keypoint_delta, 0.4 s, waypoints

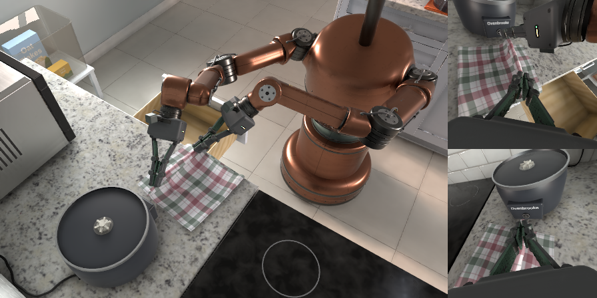R -203 828 528, -22 59 -78, -96 0 28, 2. L -82 826 648, -75 61 -25, -32 0 95, 2. Camera 1817, -1 79 61, 100 1 0

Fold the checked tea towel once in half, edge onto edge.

R557436463507476483498476484 L561426459496494495502494487
